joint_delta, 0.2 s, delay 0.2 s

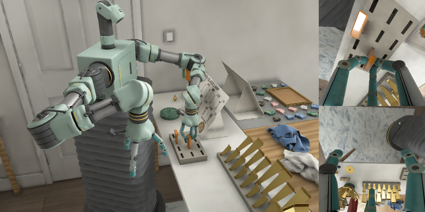R joints 95 85 -75 119 -131 135 74, 336 -453 372, 0 0 -100, 0 100 0, 142, tips 0 -82 147, 71 41 147, -71 41 147. L joints 77 23 -106 109 -135 89 151, 410 69 105, 0 0 -100, 4 100 0, 12, tips 0 13 145, 17 -10 146, -9 -2 143. Torso joints 433. Base. Camera 612 -1128 969, -26 83 -49, 96 28 -3

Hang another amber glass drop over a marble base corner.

Ri500500500 L570513536552552556491488t500494497i487510493m509500496 B500500500
